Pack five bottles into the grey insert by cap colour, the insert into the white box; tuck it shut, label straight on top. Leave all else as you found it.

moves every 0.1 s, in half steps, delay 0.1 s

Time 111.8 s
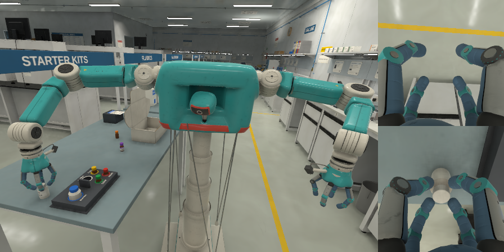C521 R362621395500600500558500418029t500480623i521500624m500522623r479500623e371529456 L619609373500600501440500580054t500534623i534500623m500466623r467500623e660533428

Rt500506500i494500500m500495500r506500500
Rt500506500i494500500m500494500r506500500
Rt500501499i498500499m500494499r501500499
Rt500504497i492500496m500493497r507500496
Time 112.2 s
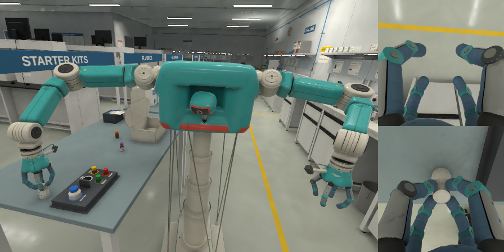C521 R362621395500600500558500418019t500485624i516500624m500518624r484500624e371529456 L619609373500600501440500580054t500534623i534500623m500466623r467500623e660533428

Rt500509495i486500493m500488493r514500493
Rt500513493i482500490m500483490r518500490
R501496502t500512494m500484491
R501486502r517500491
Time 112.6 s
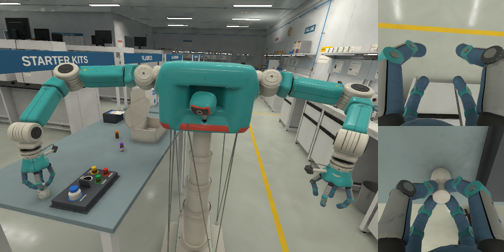C521 R362621395500600500558500418017t500486623i515500623m500516623r485500623e371529456 L619609373500600501440500580054t500534623i534500623m500466623r467500623e660533428

R500470500
R500444500
R504422505
R526418518
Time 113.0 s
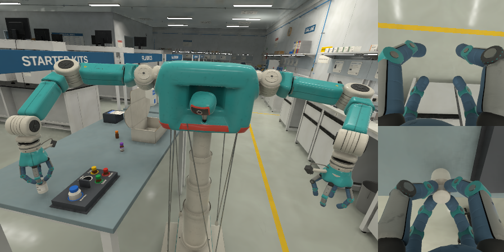C521 R362613395499600500558500418017t500486623i515500623m500516623r485500623e371525457 L619609373500600501440500580054t500534623i534500623m500466623r467500623e660533428

R549430533
R572456546502500499500
R584480552
R589494556
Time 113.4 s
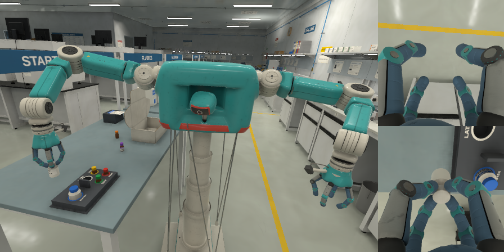C521 R375601403499600500558500418017t500486623i515500623m500516623r485500623e372512464 L619609373500600501440500580054t500534623i534500623m500466623r467500623e660533428

R585502554
R569518546
R549534533
R526538515
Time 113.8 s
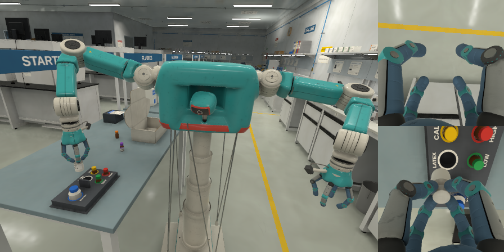C521 R391604413500600500558500418017t500486623i515500623m500516623r485500623e374505468 L619609373500600501440500580054t500534623i534500623m500466623r467500623e660533428

R508530504
R501516502
hold
hold
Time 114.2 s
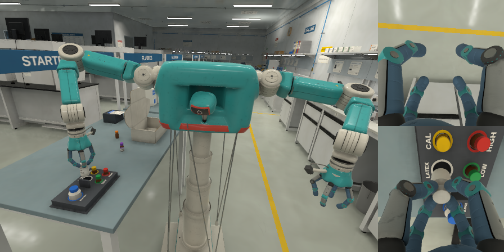C521 R393609414500600500558500418017t500486623i515500623m500516623r485500623e372510466 L619609373500600501440500580054t500534623i534500623m500466623r467500623e660533428

hold
R500500500
R500504500
R501508502
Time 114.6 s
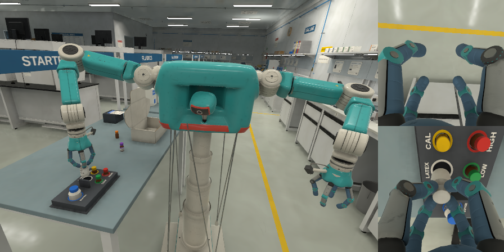C521 R393610414500600500558500419017t500486623i515500623m500516623r485500623e372510466 L619609373500600501440500580054t500534623i534500623m500466623r467500623e660533428

R501508502
R501508502
R501508502
R501508502
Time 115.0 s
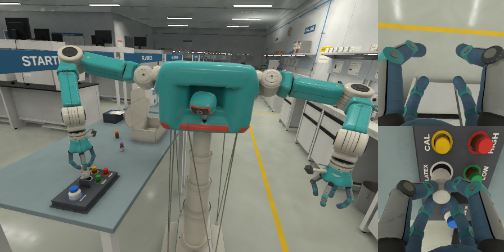C521 R394612414500600500558500419017t500486623i515500623m500516623r485500623e372512466 L619609373500600501440500580054t500534623i534500623m500466623r467500623e660533428

R501510502
R501510502
R500508500
R500508500
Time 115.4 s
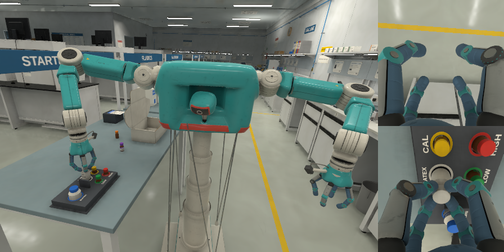C521 R394615415500600500558500419017t500486623i515500623m500516623r485500623e372514465 L619609373500600501440500580054t500534623i534500623m500466623r467500623e660533428

R501510502
R501510502
R500508500
R498508501
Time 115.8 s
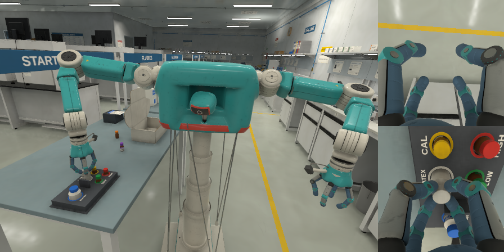C521 R394617414500600500558500419017t500486623i515500623m500516623r485500623e371516465 L619609373500600501440500580054t500534623i534500623m500466623r467500623e660533428

R500508503
R501508502
R500508500i483499491r516499492
R500510500
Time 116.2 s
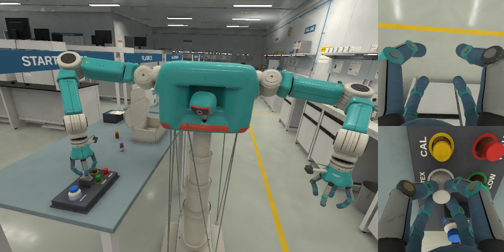C521 R394620415500600500558500419017t500486623i515500623m500516623r485500623e371518464 L619609373500600501440500580054t500534623i534500623m500466623r467500623e660533428

R501508502
R501504502
hold
hold
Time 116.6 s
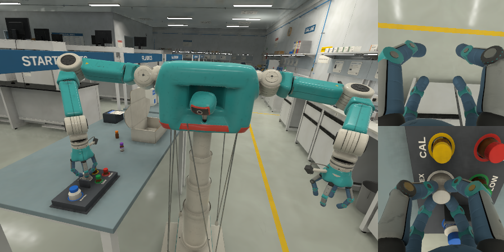C521 R394621414500600500558500419017t500486623i515500623m500516623r485500623e371520464 L619609373500600501440500580054t500534623i534500623m500466623r467500623e660533428

R498498501i483499491r516499492
Ri483499491r516499492
Ri483499491r516499492
Ri483499491r516499492
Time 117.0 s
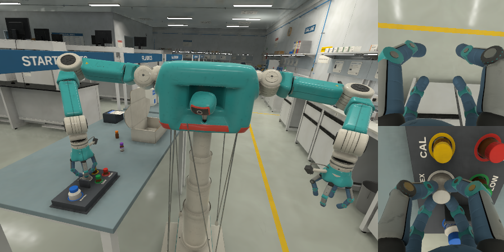C521 R394621414500600500558500419017t500486623i515500623m500516623r485500623e371520464 L619609373500600501440500580054t500534623i534500623m500466623r467500623e660533428

Ri483499491r516499492
Ri483499491r516499492
Rt500506497i491499495m500492496r509499496
R501496502t500501500i499500500m500499500r501500500
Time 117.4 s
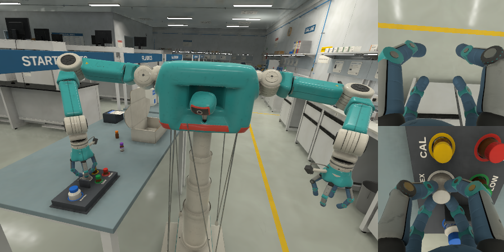C521 R394621414500600500558500419017t500486623i515500623m500516623r485500623e371520464 L619609373500600501440500580054t500534623i534500623m500466623r467500623e660533428

Rt500498500i501500500m500501500r499500500
R500494500t500497500i502500500m500502500r497500500
R500486500t500496499i503500499m500503499r496500499
R500476500t500492500i508500500m500508500r492500500
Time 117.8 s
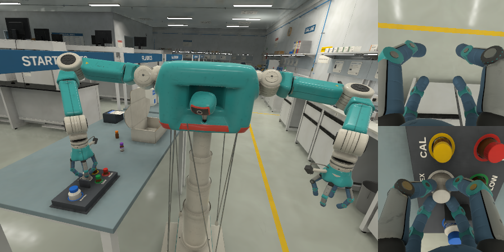C521 R394620414500600500558500419022t500483623i517500624m500518623r482500623e371519464 L619609373500600501440500580054t500534623i534500623m500466623r467500623e660533428

R502462499500502500500t500490500i510500500m500509500r491500500
R504450492500506500500
R504454489500516500500
R504472492500528500500r498500500
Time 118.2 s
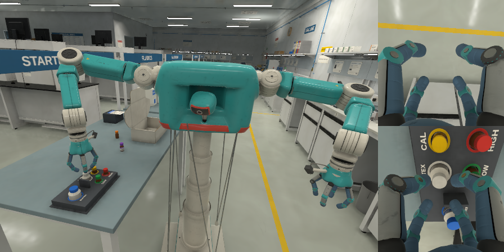C521 R394612413500600500555500417040t500473623i526500623m500527623r474500623e372514465 L619609373500600501440500580054t500534623i534500623m500466623r467500623e660533428

R502486493500536500500
R502490493502538499500
R502488493502540499500
R502488493500540500500
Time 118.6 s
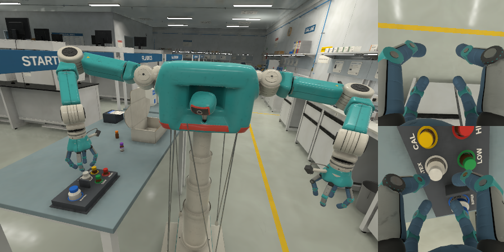C521 R395609412500600500531500405042t500472623i527500623m500528623r473500623e372513465 L619609373500600501440500580054t500534623i534500623m500466623r467500623e660533428

R504490492500538500500
R504490492500538500500
R504490492500538500500
R504490492500538500500
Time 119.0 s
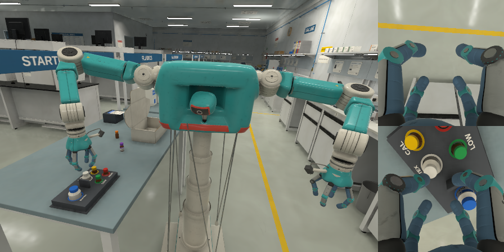C521 R396607410500600500502500400042t500472623i527500623m500528623r472500623e372513464 L619609373500600501440500580054t500534623i534500623m500466623r467500623e660533428

R506490491500538500500
R504488489500538500500
R504488489500538500500
R504490489500538500500
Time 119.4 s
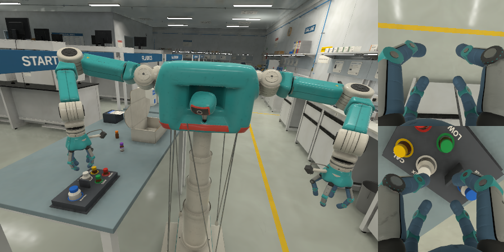C521 R397605407500600500473500404042t500472623i527500623m500528623r472500623e372513464 L619609373500600501440500580054t500534623i534500623m500466623r467500623e660533428

R504490492502540499500
R504490492502540499500
R504490489500538500500
R504490489501538502500
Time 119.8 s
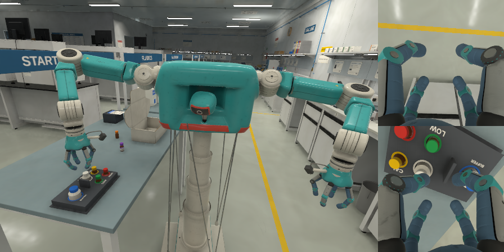C521 R398604405501600500446500416042t500472623i527500623m500528623r472500623e372514463 L619609373500600501440500580054t500534623i534500623m500466623r467500623e660533428

R506488491501538502500
R506488491500538500500
R504490492500534500500
R502492493500526500500
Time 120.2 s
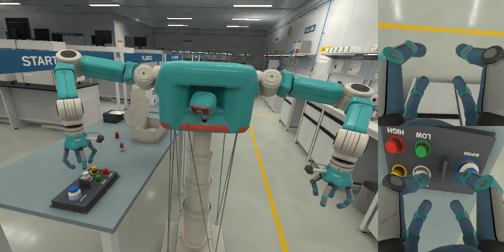C521 R399602403500600500425500434042t500472623i527500623m500528623r472500623e372516461 L619609373500600501440500580054t500534623i534500623m500466623r467500623e660533428

R500494497500516500500
hold
hold
hold
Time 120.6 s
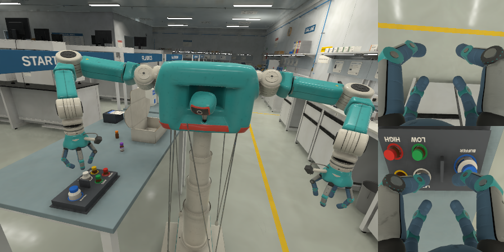C521 R399601402500600500418500442042t500472623i527500623m500528623r472500623e372516461 L619609373500600501440500580054t500534623i534500623m500466623r467500623e660533428

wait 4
R498508501
R498518501
R497536500500502500500
R498550497
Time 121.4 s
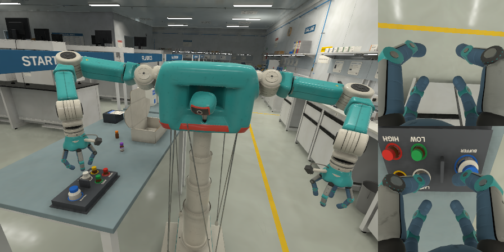C521 R399603402500600500418500442042t500472623i527500623m500528623r472500623e371517460 L619609373500600501440500580054t500534623i534500623m500466623r467500623e660533428

R499550498
R499546498
R498540501
R501534502
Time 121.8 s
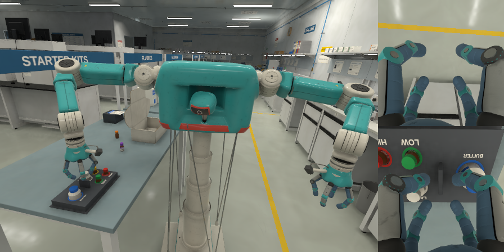C521 R398614401500600500418500443042t500472623i527500623m500528623r472500623e371525458 L619609373500600501440500580054t500534623i534500623m500466623r467500623e660533428

R500526500
R500520500
hold
hold
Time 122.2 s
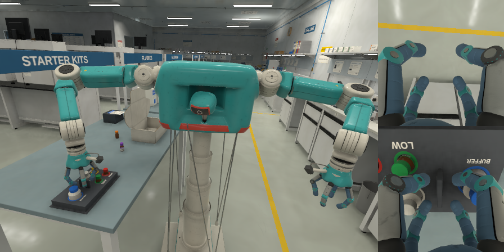C521 R398621401500600500418500443042t500472623i527500623m500528623r472500623e371530457 L619609373500600501440500580054t500534623i534500623m500466623r467500623e660533428

hold
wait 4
Rt500504500i495500500m500496500r505500500 Lt500508500i508500500m500492500r492500500
Lt500517500i517500500m500484500r483500500
Rt500504500i495500500m500495500r505500500 Lt500523500i524500500m500477500r476500500
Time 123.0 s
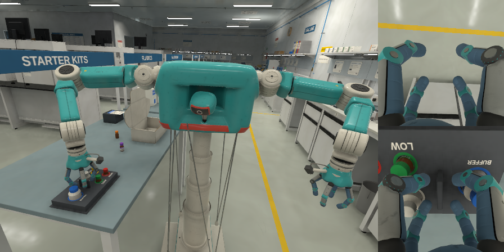C521 R398621401500600500418500443040t500473623i527500623m500527623r473500623e371530457 L619609373500600501440500580057t500535623i535500623m500465623r465500623e660533428

Rt500504500i494500500m500495500r505500500 Lt500524500i527500500m500473500r473500500
Rt500504500i495500500m500495500r505500500 Lt500521500i524500499m500476499r476500499
Rt500504500i494500500m500495500r505500500 Lt500514500i516500499m500484499r484500499
Rt500504500i494500500m500495500r505500500 Lm500492499
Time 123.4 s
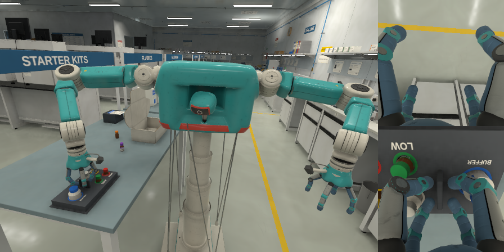C521 R398621401500600500418500443029t500479623i520500623m500521623r479500623e371530457 L619609373500600501440500580115t500564624i565500624m500435624r435500624e660533428

Rt500504500i494500500m500495500r506500500 Lt500504500
Rt500504500i494500500m500495500r506500500
Rt500504500i494500499m500495500r506500499
Rt500504500i494500499m500495500r506500499
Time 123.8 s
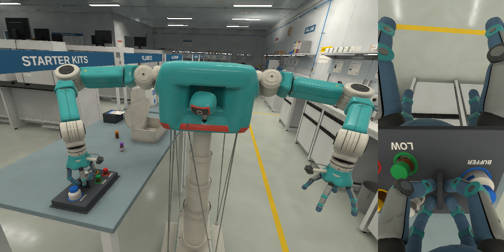C521 R398621401500600500418500443019t500484623i514500624m500516623r485500624e371530457 L619609373500600501440500580126t500573624i573500623m500427623r427500623e660533428

Rt500505500i499500499m500495500r501500499
Rt500503500m500494500
Rt500505497i490500495m500491495r510500495
Rt500514491i475500485m500478485r524500485
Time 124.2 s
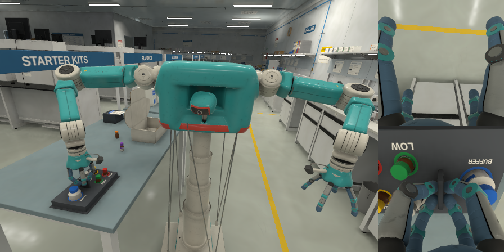C521 R398621401500600500418500443012t500487624i512500624m500512624r486500624e371530457 L619609373500600501440500580126t500573624i573500623m500427623r427500623e660533428

Rt500523484i466500473m500469473r534500474
R500490500t500523483i466500471m500468472r535500471 L498496501500504500500
R500478500 L494492499500512500500
R500456500 L490486497500520500500
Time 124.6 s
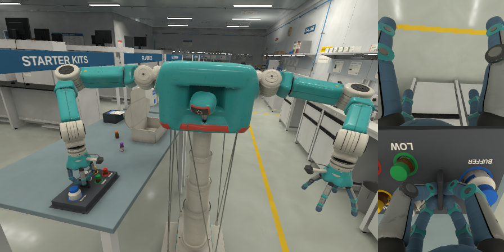C521 R398621401500600500418500443007t500489622i509500622m500510622r489500622e371530457 L619609373500600501441500580126t500573624i573500623m500427623r427500623e660533428

R501430502 L486482495500530500500
R510416497 L484480495500536500500
R528422491500496500500 L484480495500538500500
R546438485499486498500 L484478495500538500500
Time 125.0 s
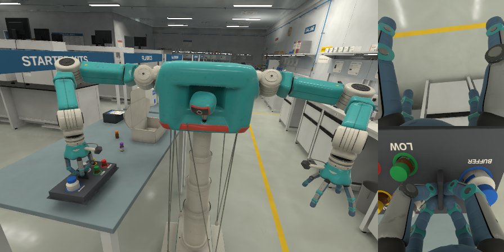C521 R399608401500600500418500443007t500489622i509500622m500510622r489500622e371522459 L616606372501600501458500591126t500573624i573500623m500427623r427500623e659533427

R560458480499474498500e505508469 L482478493501538502500
R575474474500466500500 L482478493501538502500
R586482469500462500500 L482478493498538501500
R591488468499462498500 L484480495500538500500
